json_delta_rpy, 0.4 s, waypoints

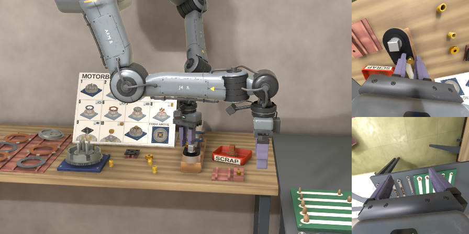R 505 -243 217, 0 0 -100, 0 100 0, 94. L 261 214 86, 0 0 -100, -89 46 0, 24. Base. Camera 425 -1711 775, -10 95 -29, 99 11 0

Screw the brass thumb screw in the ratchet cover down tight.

{"right": {"position": {"x": -0.1, "y": 0.0, "z": -0.2}}, "left": {"position": {"x": 0.5, "y": -0.3, "z": 0.1}, "rotation": {"roll": 0.0, "pitch": 0.1, "yaw": 53.3}}, "base": {"forward": -0.1, "left": 0.1, "turn_left": 0.0}}
